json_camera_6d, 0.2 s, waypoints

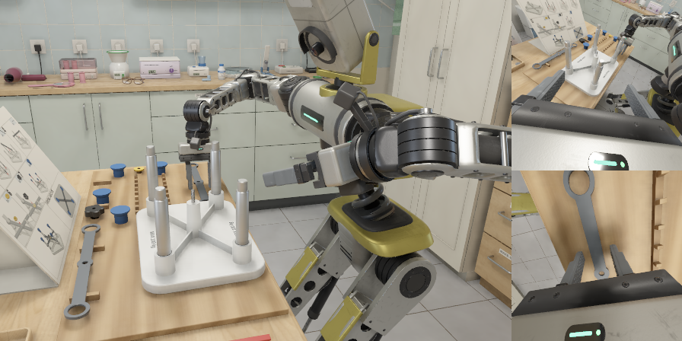R -159 39 1252, 2 97 23, -97 8 -25, 47. L 68 -1 658, -61 13 78, 75 -22 62, 110. Base. Camera 507, 2 -94 -35
{"right": {"position": [-0.159, 0.039, 1.252], "rotation": [0.261, 0.216, -0.941, -0.965, 0.078, -0.250], "gripper": 0.047}, "left": {"position": [0.068, -0.001, 0.658], "rotation": [-0.254, -0.966, -0.039, 0.753, -0.223, 0.620], "gripper": 0.110}, "base": [0.000, 0.000, 0.000]}

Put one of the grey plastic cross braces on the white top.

{"right": {"position": [-0.159, 0.041, 1.253], "rotation": [0.260, 0.209, -0.943, -0.965, 0.081, -0.248], "gripper": 0.007}, "left": {"position": [0.067, -0.001, 0.658], "rotation": [-0.254, -0.966, -0.039, 0.753, -0.223, 0.619], "gripper": 0.110}, "base": [0.000, 0.000, 0.000]}
